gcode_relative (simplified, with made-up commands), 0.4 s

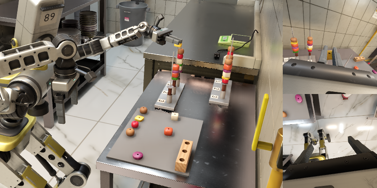R 278 -292 277, 0 0 -100, 0 -100 0, 110. L 594 407 303, 86 -50 -9, -50 -87 -1, 16. Base. Camera 603 -1158 812, -10 88 -46, 99 14 5

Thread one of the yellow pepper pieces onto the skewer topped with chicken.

T2 G91 G1 X-0.3 Y0.9 Z-43.6
